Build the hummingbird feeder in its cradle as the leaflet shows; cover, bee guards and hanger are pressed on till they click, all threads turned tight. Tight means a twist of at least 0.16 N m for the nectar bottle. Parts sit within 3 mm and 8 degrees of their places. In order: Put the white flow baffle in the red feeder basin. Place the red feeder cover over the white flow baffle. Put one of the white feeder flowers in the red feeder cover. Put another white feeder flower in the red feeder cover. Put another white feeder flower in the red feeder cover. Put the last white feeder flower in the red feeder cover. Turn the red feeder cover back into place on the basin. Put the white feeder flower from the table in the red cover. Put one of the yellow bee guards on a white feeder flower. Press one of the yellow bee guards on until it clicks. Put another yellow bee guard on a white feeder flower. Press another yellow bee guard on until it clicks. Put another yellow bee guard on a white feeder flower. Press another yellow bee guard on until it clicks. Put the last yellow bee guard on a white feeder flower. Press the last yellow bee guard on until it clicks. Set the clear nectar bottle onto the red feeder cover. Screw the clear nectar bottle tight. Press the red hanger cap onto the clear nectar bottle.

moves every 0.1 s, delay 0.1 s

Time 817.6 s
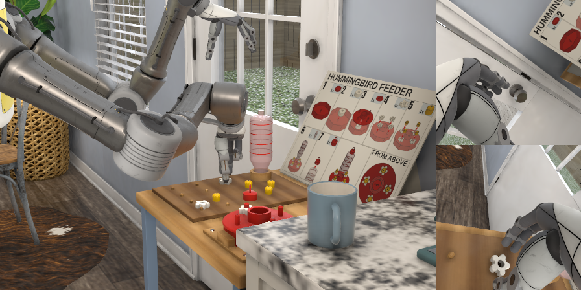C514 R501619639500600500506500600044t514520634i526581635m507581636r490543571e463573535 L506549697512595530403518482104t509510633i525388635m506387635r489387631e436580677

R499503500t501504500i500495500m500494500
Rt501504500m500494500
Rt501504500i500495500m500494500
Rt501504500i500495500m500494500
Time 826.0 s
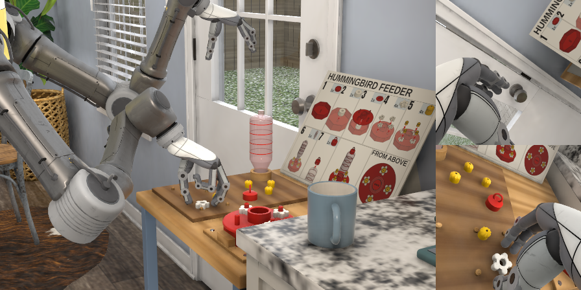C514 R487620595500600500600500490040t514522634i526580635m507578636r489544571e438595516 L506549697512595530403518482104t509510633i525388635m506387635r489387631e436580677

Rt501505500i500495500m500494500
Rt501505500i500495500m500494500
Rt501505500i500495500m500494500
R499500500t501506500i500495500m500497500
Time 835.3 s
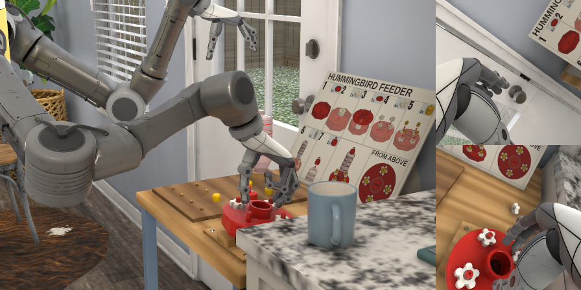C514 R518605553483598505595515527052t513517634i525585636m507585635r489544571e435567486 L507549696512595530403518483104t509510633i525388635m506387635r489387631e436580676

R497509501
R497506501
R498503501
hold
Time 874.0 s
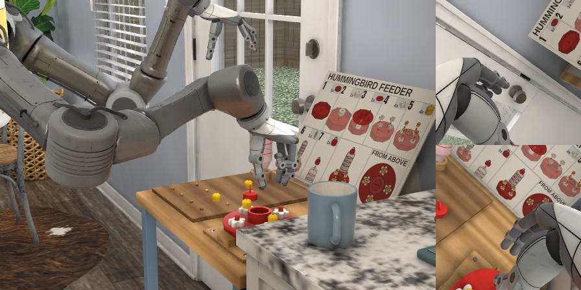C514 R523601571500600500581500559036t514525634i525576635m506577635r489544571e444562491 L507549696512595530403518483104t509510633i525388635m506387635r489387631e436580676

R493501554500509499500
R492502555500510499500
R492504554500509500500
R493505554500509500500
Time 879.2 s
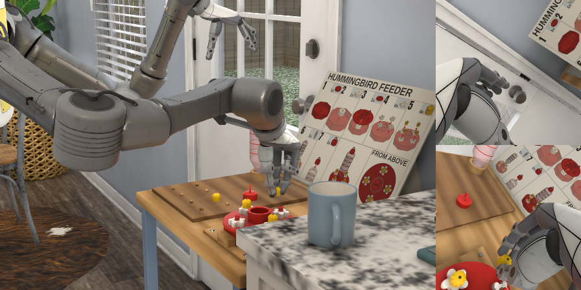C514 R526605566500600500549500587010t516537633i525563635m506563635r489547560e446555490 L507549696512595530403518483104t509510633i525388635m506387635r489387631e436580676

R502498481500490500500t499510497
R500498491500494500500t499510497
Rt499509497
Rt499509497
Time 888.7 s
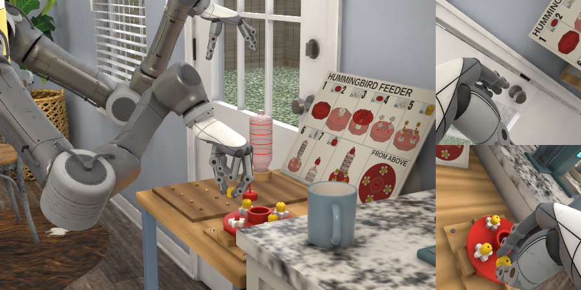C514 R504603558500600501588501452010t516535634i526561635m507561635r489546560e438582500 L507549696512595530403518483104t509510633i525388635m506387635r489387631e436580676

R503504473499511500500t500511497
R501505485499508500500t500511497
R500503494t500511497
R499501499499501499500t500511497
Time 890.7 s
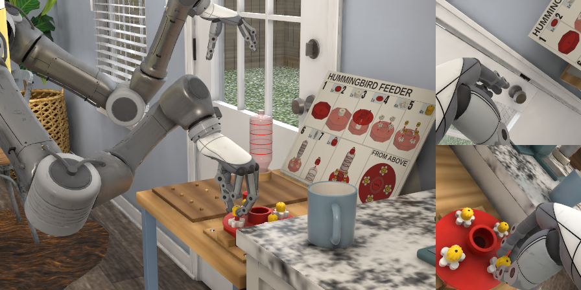C514 R505608548500600500580500440010t516535634i526561635m507561635r489547560e433582495 L507549696512595530403518483104t509510633i525388635m506387635r489387631e436580676

R499504501t498511497
R498504501t498511497
Rt498511496
R499500501t498511496
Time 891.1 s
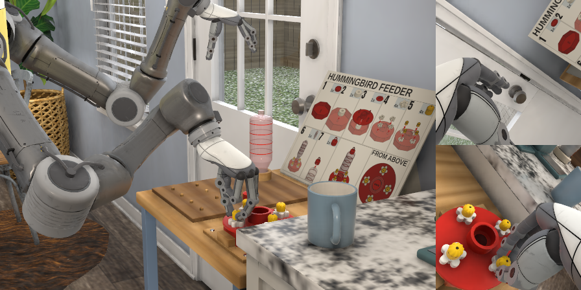C514 R505610548500600500580500440010t516535634i526561635m507561635r489547560e433583495 L507549696512595530403518483104t509510633i525388635m506387635r489387631e436580676

Rt498511497
Rt498511497
Rt498511497
Rt499506498i499497499m500498499
R499498501t500500499i500500501m500499500
Rt500499500i500501500m500501500
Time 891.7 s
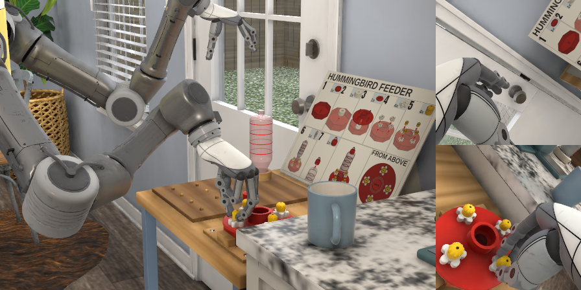C514 R505610548500600500580500440010t516534634i526561635m507561635r489547560e433583495 L507549696512595530403518483104t509510633i525388635m506387635r489387631e436580676

hold
Rt500499500i500501499m500501500
Ri500502500m500502500
Rt499495500i500506500m500506500
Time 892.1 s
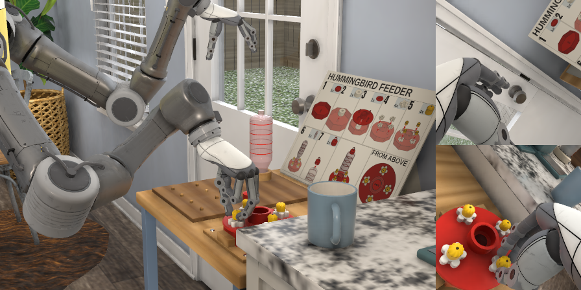C514 R505610548500600500580500440013t516533634i526562636m507562635r489547560e433583495 L507549696512595530403518483104t509510633i525388635m506387635r489387631e436580676

R499497500t499492500i500512500m500513500r500498505
R499495500t498491500i500512500m500513500
R499491501r500499506
R500489500t500498500m500503500r500499506
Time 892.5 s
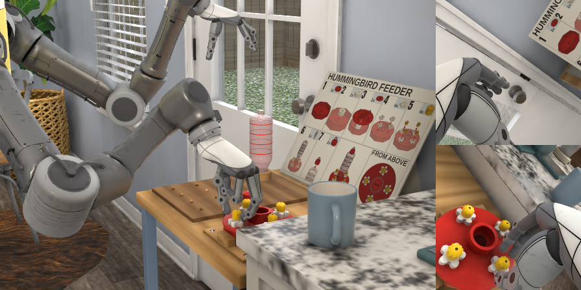C514 R505609548500600500580500440032t514525634i526573635m507574635r489545564e433583495 L507549696512595530403518483104t509510633i525388635m506387635r489387631e436580676

R503488498t500501501r500499505
R507490494r500498504
R512493490r500499502
R512498491t500501500e504492497
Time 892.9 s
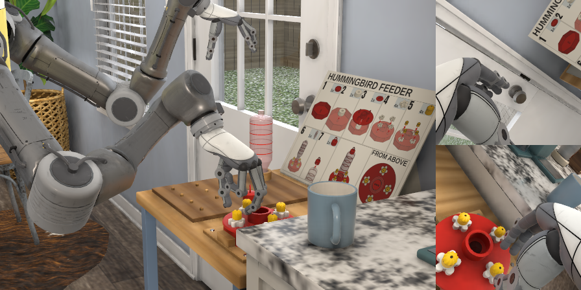C514 R507605547500600500580500440036t514524634i526576636m507577635r489544570e434581495 L507549696512595530403518483104t509510633i525388635m506387635r489387631e436580676

R508501495
R503504498
R500506500
R498507500
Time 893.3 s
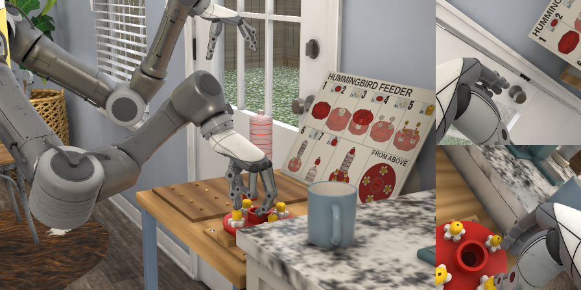C514 R511606544500600500580500440035t514525634i526576636m507577635r489543571e435579494 L507549696512595530403518483104t509510633i525388635m506387635r489387631e436580676

R498511500
R499512499
R499513500
R499513500
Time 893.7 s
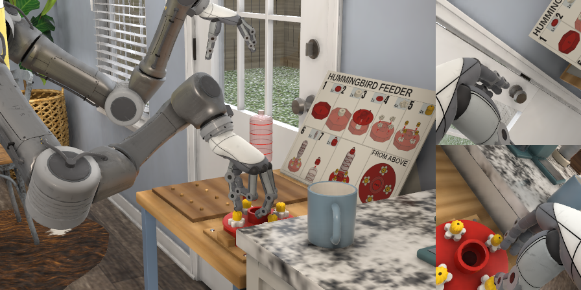C514 R511606544500600501580500440034t515526634i526576636m507577635r489543571e435579494 L506549696513595530403518483104t509510633i525388635m506387635r489387631e436580676

Rt500499501
Rt500498501
hold
hold
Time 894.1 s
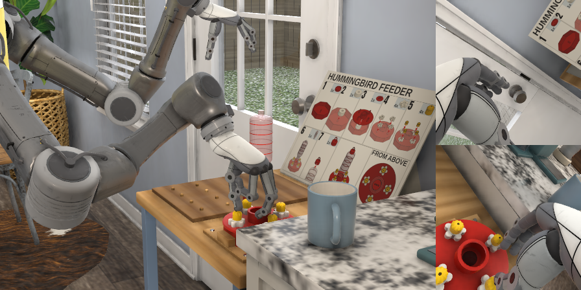C514 R511606544499600501580501440035t514525634i526576636m507577635r489543571e435579494 L506549696513595530403518483104t509510633i525388635m506387635r489387631e436580676

R499507500t499494501i500504500m500504500
R498501500t498489501i500508500m500507500
R498493500499499499500t497484501i500511500m500510500
R498483502499496499500t497479500i500511500m500511500
R499467508499488499500i500511500m500511500
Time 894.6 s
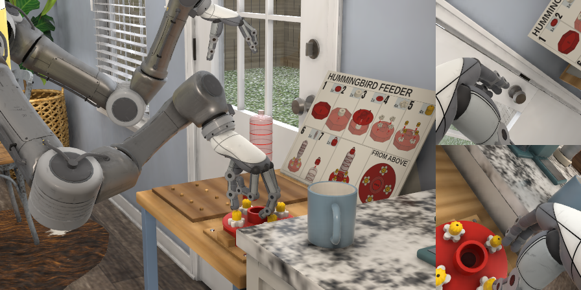C514 R512605544499600501581502441055t512514635i526585636m507585635r489543571e435579494 L507550696512595530403518483104t509510633i525388635m506387635r489387631e436580676

R500457517499480499500i500511500m500511500e512476493
R502457529500477499500t499496500i500509500m500509500e518476499
R505462538500476500500t500498500
R507470546500476500500
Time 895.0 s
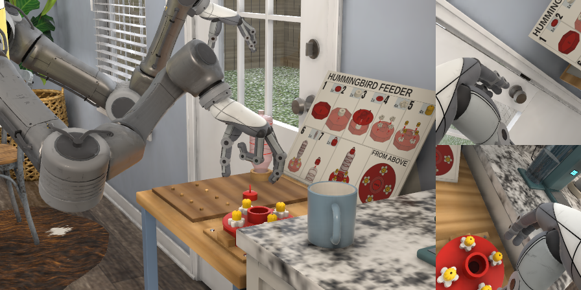C514 R512589552500600500594500465080t511502634i526598636m507598635r489543571e439571492 L506549696512595530403518483104t509510633i525388635m506387635r489387631e436580676

R507475551501475500500
R506480554501475500500
R506483554501476500500
R507487555501476500500
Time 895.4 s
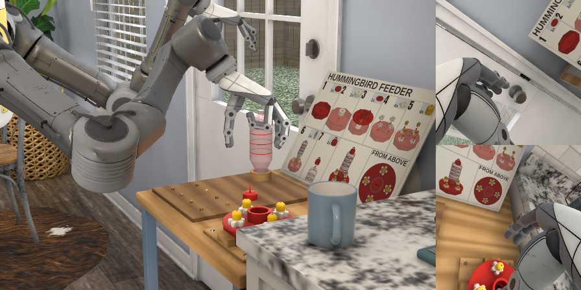C514 R515580573500600499600500500081t511502634i526599636m507599635r489543571e450566500 L507549696512595530403518483104t509510633i525388635m506387635r489387631e436580676

R508489555501476500500
R507491556501476500500
R507492556501476499500
R507494557501475499500
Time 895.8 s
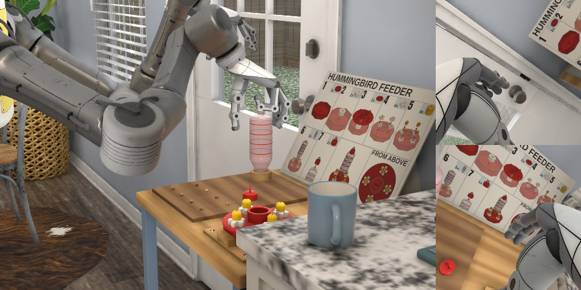C514 R518576596499600499594501535081t511502634i526599636m507599635r489543571e459563513 L507549696512595530403518483104t509510633i525388635m506387635r489387631e436580676

R507495556501476500500
R507497556501476500500
R507497556502476500500
R507498556502476499500
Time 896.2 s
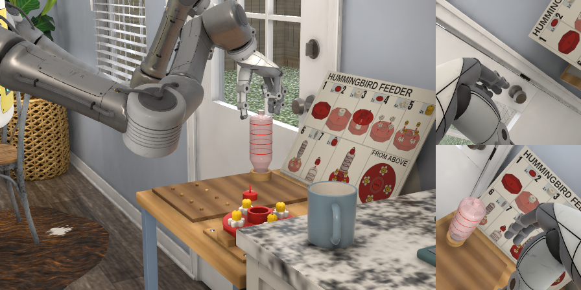C514 R521574619499600499576502565081t511502634i526599636m507599635r489543571e467560528 L507549696512595530403518483104t509510633i525388635m506387635r489387631e436580676

R507498555501476499500
R507501551501476499500
R506502545501477500500
R503505532501481500500
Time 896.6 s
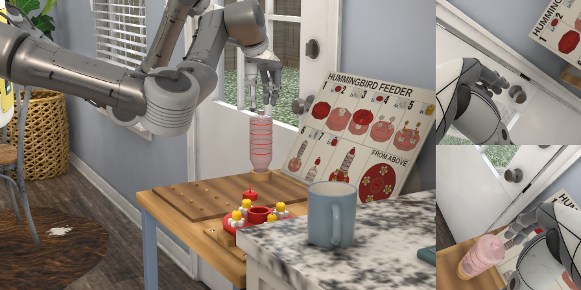C514 R523574641500600499549501587081t511502634i526599636m507599635r489543571e472555545 L507549696512595530403518483104t509510633i525388635m506387635r489387631e436580676

R501506519502486499500
R500505508502492499500
hold
R499499500500500500500
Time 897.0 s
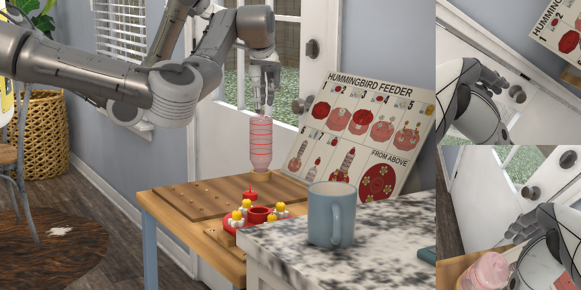C514 R524576648500600500533500595081t511502634i526599636m507599635r489543571e474553553 L507549696512595530403518483104t509510633i525388635m506387635r489387631e436580676

hold
R499501500t500501500m500498500
R499510499t501504500i500496500m500495500
R498519499
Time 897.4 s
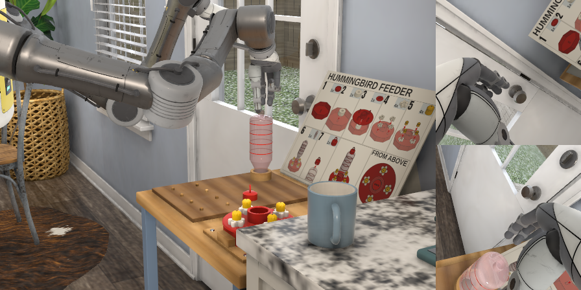C514 R524577649500600500533500594080t511502634i526599636m507598635r489543571e474553553 L507549696512595530403518483104t509510633i525388635m506387635r489387631e436580676

R498525500t501504500m500495500
R498524500t501504500i500496500m500495500
R499519500t501504500i500496500m500495500
R499511500t501504500i500496500m500495500
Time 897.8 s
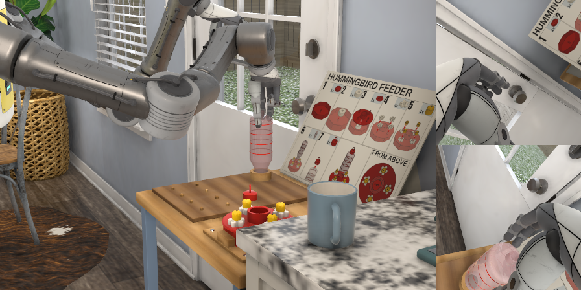C514 R524587648500600500533500594069t512508634i526594636m507592635r489543571e472558553 L507549696512595530403518483104t509510633i525388635m506387635r489387631e436580676

R498505500t501504500i500496500m500495500
Rt501505500i500496500m500495500
Rt501505500i500496500m500495500
Rt501504500i500495500m500495500
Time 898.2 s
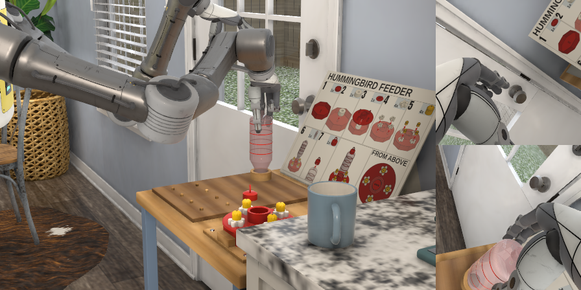C514 R524589648500600500533500594058t512513634i526589636m507586635r489543571e471560553 L507549696512595530403518483104t509510633i525388635m506387635r489387631e436580676

Rt501504500i500495500m500495500
Rt500499500i500495500m500500499
R499499499i500494500m500501500
Ri500494500e501496500
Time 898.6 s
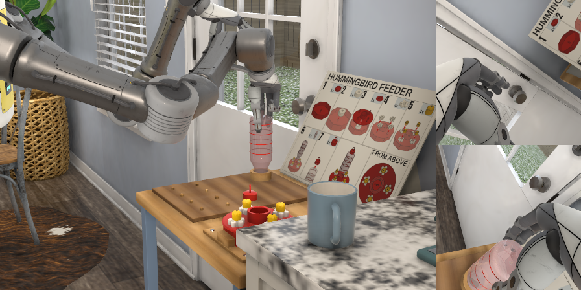C514 R524589648500600500533500594054t512513634i526583636m507584635r489543571e471560553 L507549696512595530403518483104t509510633i525388635m506387635r489387631e436580676

Rt500504500i500498500m500498500
Rt501513499i499497499m500495499r500500498
R498499499t502520498i499494499m500492498r500500497
Rt501519497i499492498m500492498r500500497
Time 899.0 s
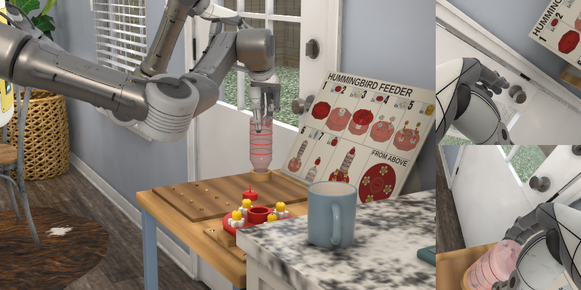C514 R524589648500600500533500594052t513515634i526582636m507583635r489543570e471559552 L507549696512595530403518483104t509510633i525388635m506387635r489387631e436580676

Rt501518497i499489498m500490497r500500497
Rt501518498m500490498r500500497
R499496500t501518498r500500497
R499490500t501518497r500501497
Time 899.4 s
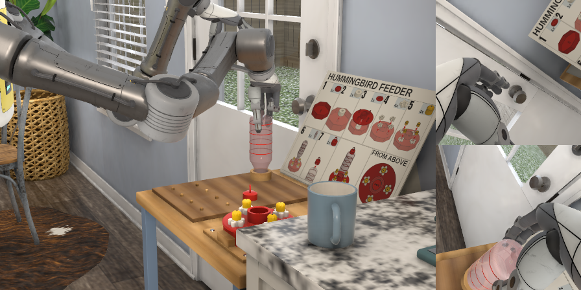C514 R524589648500600500533500594050t513515634i526582635m507582635r489543566e471559552 L507549696512595530403518483104t509510633i525388635m506387635r489387631e436580676

R499484500t501519497r500501497
R499480499500498500500t501519497r500501497
R498477489500493500500t501519498r500501497
R496475472500485500500t501519498
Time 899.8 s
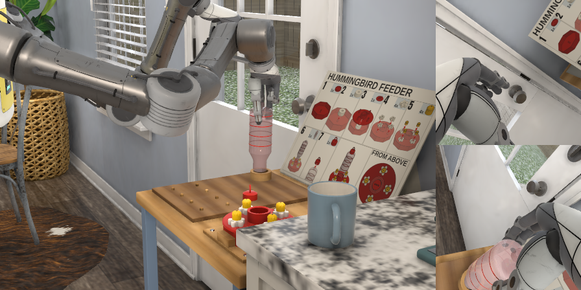C514 R524583648500600500531500595050t513515634i526582635m507582635r489545562e472556552 L507549696512595530403518483104t509510633i525388635m506387635r489387631e436580676

R494478456500480500500t501519498r500501499
R493482447500478500500t501519497r500502499
R492487443500477501500t501519497
R492491443500477501500t501519497
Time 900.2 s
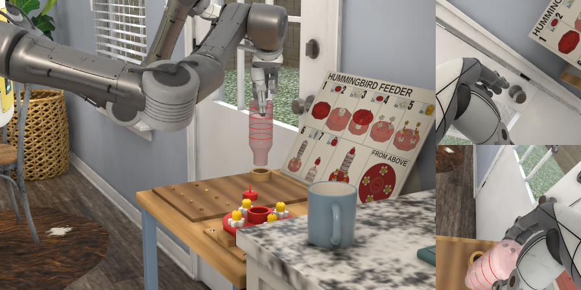C514 R522575629501600500503500600050t513515634i526582635m507582635r489546560e473551540 L507549696512595530403518483104t509510633i525388635m506387635r489387631e436580676

R493493442500477501500t501519497
R493495442499477501500t501519497
R492496442499477501500t501519497
R492496443499478501500t501519497
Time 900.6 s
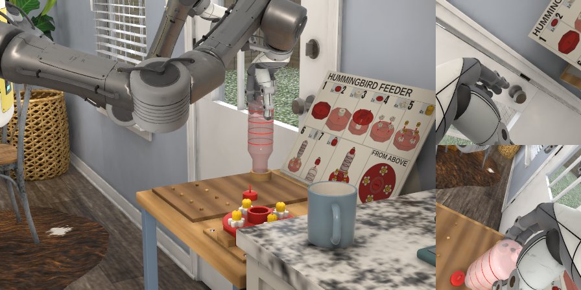C514 R520572605501600500471500596050t513515634i526582635m507582635r489547560e470548527 L507549696512595530403518483104t509510633i525388635m506387635r489387631e436580676

R492496442499478501500t501519497
R492498443499478502500t501519497e496484482
R493499443499477501500t501519497e495474479
R493498443499477501500t501519497e494465478
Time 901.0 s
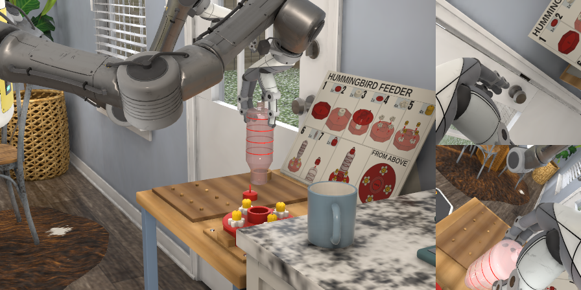C514 R518572581501600501442500581050t513515634i526582635m507582635r489547560e467544516 L507549696512595530403518483104t509510633i525388635m506387635r489387631e436580676

R492498445499478501500t501519497e495464482
R493498450499478501500t501519497e496466488
R494498460499480501500t501519497e498472494
R496498472499484500500t501519497e501480499
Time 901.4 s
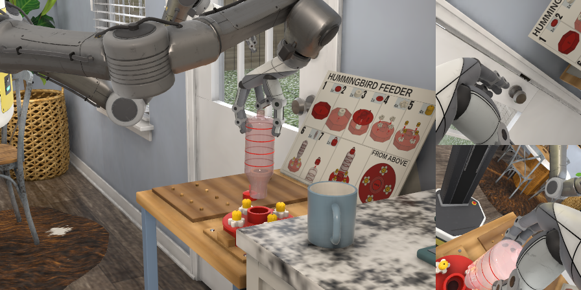C514 R517572559500600501419500559050t513515634i526582635m507582635r489547560e464530507 L507549696512595530403518483104t509510633i525388635m506387635r489387631e436580676

R497499484499490500500t501519497e503488502
R497499493t501519497
Rt501519497
Rt501519497
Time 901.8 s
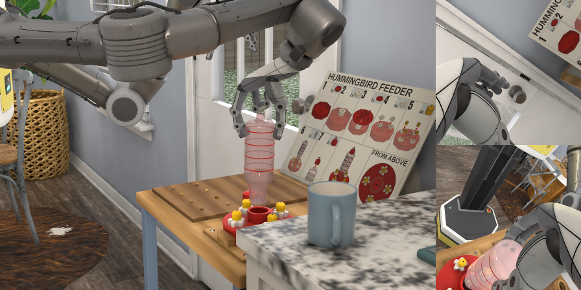C514 R516571553500600500413500549050t513515634i526582635m507582635r489547560e464524505 L507549696512595530403518483104t509510633i525388635m506387635r489387631e436580676

R499499501t501519497
R499500502t501519497
R500502503t501519497e505499506
R500506503t501519497e504497507 Le500499500
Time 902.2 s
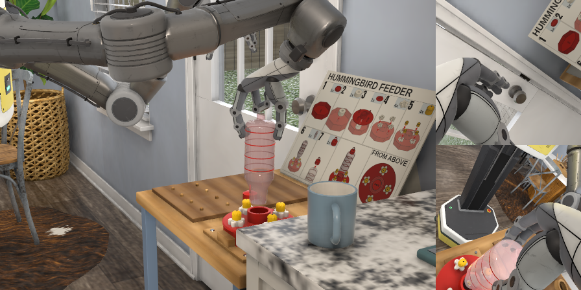C514 R516572553500600500413500549050t513515634i526582635m507582635r489547560e464524505 L507549696512595530403518483104t509510633i525388635m506387635r489387631e436580676

R500509503500499500500t501519497e505498507
R498510501t501519497e504501505
R498508501t501519497
R498506500t501519497
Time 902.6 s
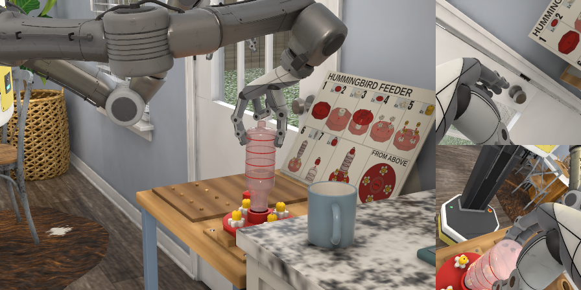C514 R517576554499600500412499548050t513515634i526582635m507582635r489547560e464523506 L507549696512595530403518483104t509510633i525388635m506387635r489387631e436580676

R498505500t501519497
R498506500t501519497
R498506500t501519497
R498504500t501519497
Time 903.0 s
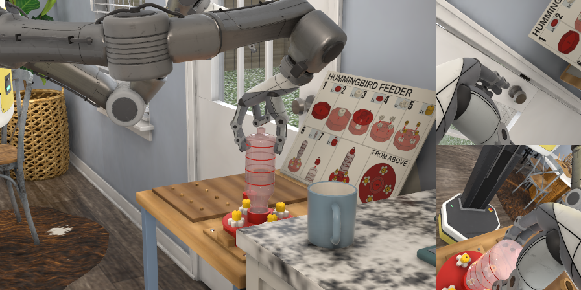C514 R517579554500600500412500548050t513515634i526582635m507582635r489547560e464525506 L507549696512595530403518483104t509510633i525388635m506387635r489387631e436580676

Rt501519497
Rt501518497
Rt501519497
Rt501518498
R498501500500506500500t501518498
R498501500500517500500t501518498
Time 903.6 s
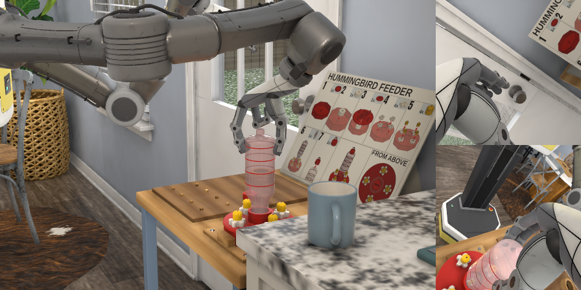C514 R516579554500600500412500548050t513516634i526582635m507582635r489547560e464525506 L507549696512595530403518483104t509510633i525388635m506387635r489387631e436580676

R499501499500531500500t501519497
R499501499500544500500t501519497
R499501499500552500500t501519497e469492464
R498502499501555500500t501518498
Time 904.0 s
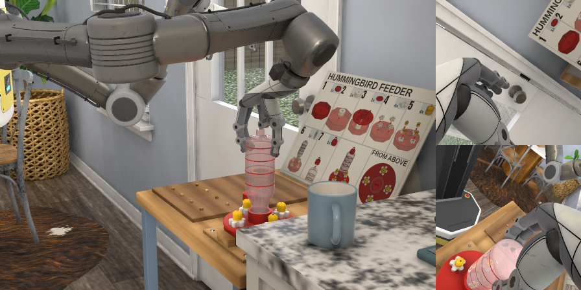C514 R516579554500600499438501579050t513516634i526582635m507582635r489547560e458524497 L507549696512595530403518483104t509510633i525388635m506387635r489387631e436580676

R498502499501555500500t501518498
R499502499501555500500t501518498e465481471
R499502499500553499500t501518497
R498502499500549499500t501518497
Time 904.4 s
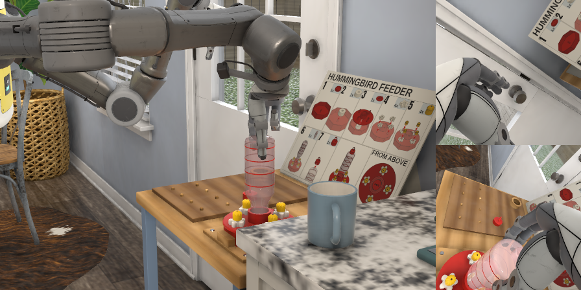C514 R517580554499600498513502599050t513516634i526582635m507582635r489547560e444518482 L506549696512595530403518483104t509510633i525388635m506387635r489387631e436580676

R498502499501545499500t501518497
R497502500501544499500t501518498
R497502500501544499500t501518498e494515494
R497502500500547499500t501518498
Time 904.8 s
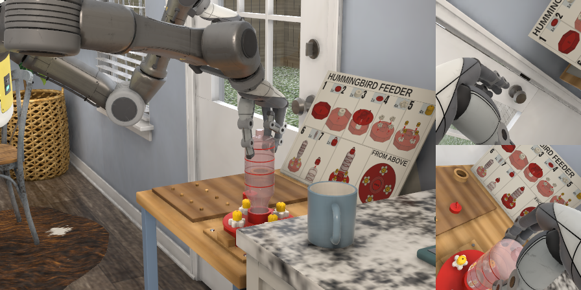C514 R516580553499600499571501570050t513516634i526582635m507582635r489547560e435513477 L507549696512595530403518483104t509510633i525388635m506387635r489387631e436580676

R498503500500551499500t501518497
R498503501499554499500t501518497
R499503501499555500500t501518497
R499503501499555500500t501518498e539519530
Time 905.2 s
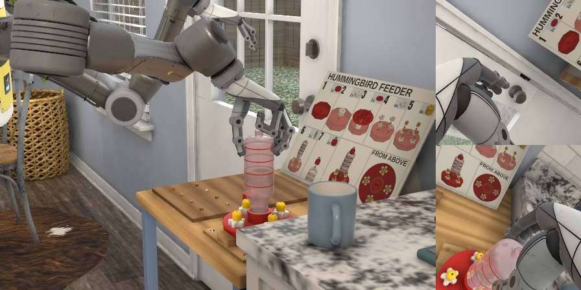C514 R516580553500600500600500506050t513516634i527582635m507583635r489547560e439521478 L507549696512595530403518483104t509510633i525388635m506387635r489387631e436580676

R498502501499556500500t501518498e542512536
R497502501498555501500t501518498e542505540
R498503501498555501500t501518497e539490544 Le500500499
R498502502498555501500t501518497e535474544
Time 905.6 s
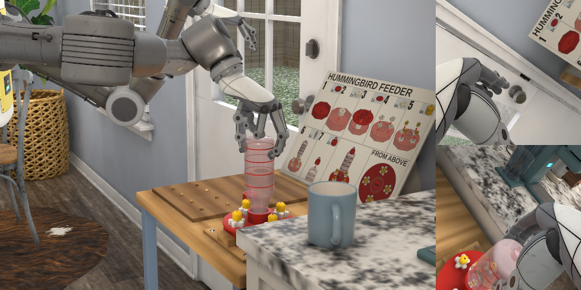C514 R516580553500600502574501433050t513516634i527582635m507582635r489547560e453525491 L507549696512595530403518483104t509510633i525388635m506387635r489387631e436580676

R498502502498555501500t501519497e530464545
R498502501498550501500t501519497e524466542
R498501501499539501500t501518497e517472535
R498501501499525501500t501518498e510482523
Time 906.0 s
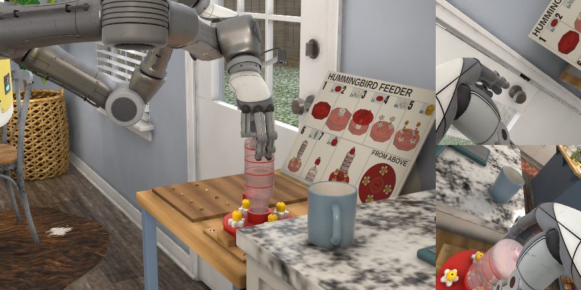C514 R516580553500600500507500400050t513516634i526582635m507582635r489547560e464512508 L507549696513595530403518483104t509510633i525388635m506387635r489387631e436580676

R498501501499512500500t501518498
Rt501518498
Rt501519497
Rt501519497i498490499
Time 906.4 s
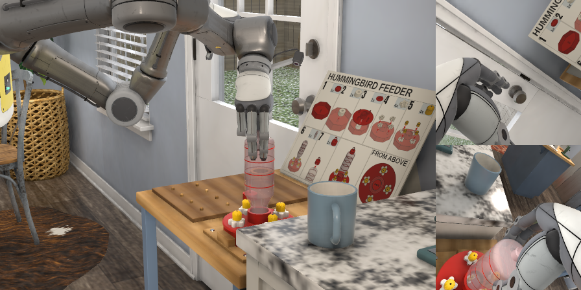C514 R516580553500600500484500401050t513516634i526582635m507582635r489547560e466507513 L507549696512595530403518483104t509510633i525388635m506387635r489387631e436580676

Rt500509499i499495499m500495499
R499500501t500499500i500499500m500499500e502497505
Ri500501500m500501500e502495506
hold
R498500501500494500500t500499500i500501500m500501500
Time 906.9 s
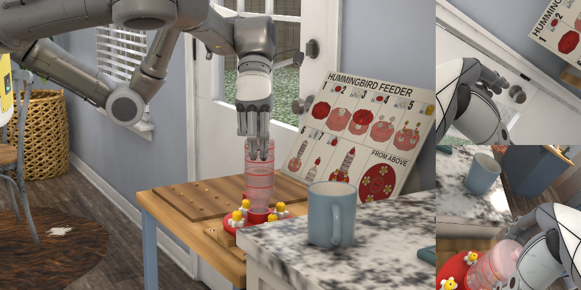C514 R516580553500600500485500401053t513514634i527583635m507583635r489547560e466505514 L507549696512595530403518483104t509510633i525388635m506387635r489387631e436580676

R498499501500484500500i500501500m500501500
R499499500500470500500t499495500i500505500m500505500
R499499500500457500500t499495500i500508500m500508500r500498505
R498499500501448500500t499497500i499507500e479497469
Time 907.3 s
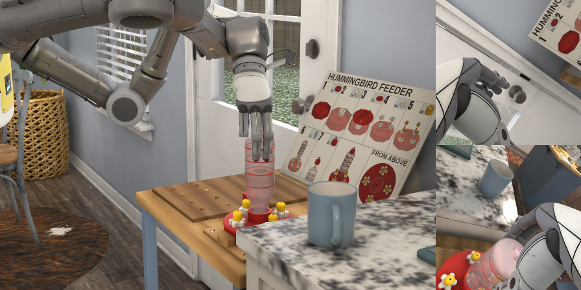C514 R516580553500600500507500400057t512512634i526585636m507585635r489547560e464505511 L507549696512595530403518483104t509510633i525388635m506387635r489387631e436580676

R498499501501445500500t500500501m500503500r500499506
R498498501501445499500t500501500r500499506
R498499500501445499500r500499505e466499463
R499499500501445499500r500498504
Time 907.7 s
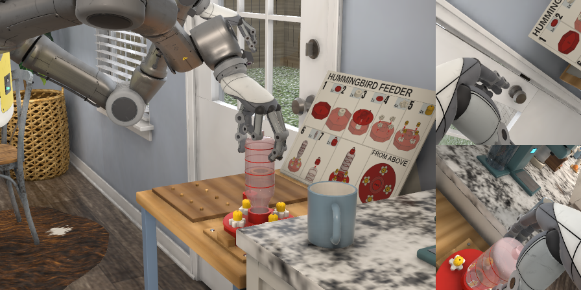C514 R516580553499600499575500433066t512509634i526592636m507592635r489545567e454504496 L507549696512595530403518483104t509510633i525388635m506387635r489387631e436580676

R499498501501445499500r500499502
R498498500502445500500
R498498500502446500500e474493482
R499497500502450499500
